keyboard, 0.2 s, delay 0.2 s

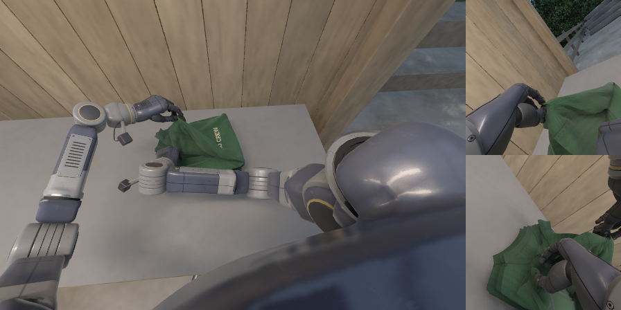R -223 588 314, 12 98 17, -34 -12 93, 21, tips 15 29 124, 21 65 125, 4 66 125, -13 66 122, -28 68 109. L -201 458 431, 39 87 31, -68 50 -53, 0, tips 16 -56 120, 20 -67 126, 5 -39 120, -13 -51 121, -27 -53 109. Base. Head -28 58. Camera 688, 0 85 53, 100 0 0

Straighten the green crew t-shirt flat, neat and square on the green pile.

R> d1 f6 w1 x1
